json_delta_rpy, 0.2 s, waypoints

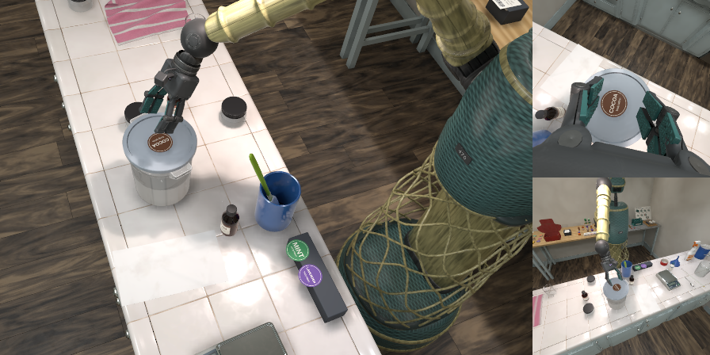R 931 -343 302, 51 14 -85, 17 -98 -6, 67. Camera 1169 493 1359, -33 -46 -83, -90 42 12

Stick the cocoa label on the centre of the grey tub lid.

{"arm": {"position": {"x": -12.9, "y": -6.6, "z": 35.8}, "rotation": {"roll": 0.3, "pitch": 0.1, "yaw": 0.0}, "grip": 1.00}}
